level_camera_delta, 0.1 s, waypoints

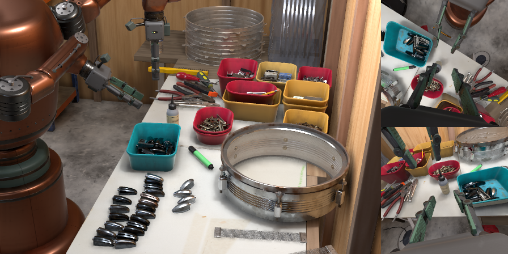R -184 810 1721, 83 56 0, 0 -1 -100, 57. L -117 713 1741, 0 100 0, -8 0 100, 48. Camera 941, 0 47 88, 100 0 0

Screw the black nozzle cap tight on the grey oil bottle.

done
